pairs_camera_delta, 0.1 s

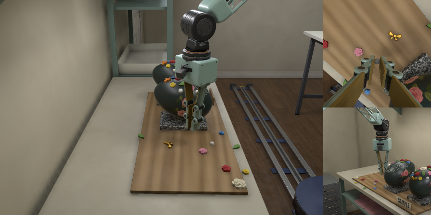R 111 55 1017, 0 91 43, -60 -34 72, 13. Base. Camera 1446, -1 -90 -43

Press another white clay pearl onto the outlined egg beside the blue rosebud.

position x=-3 y=-51 z=-11 rotation rx=-0.3 ry=+0.7 rz=-0.2 grip=-4 | base forward=+0 left=+0 turn_left=+0.0
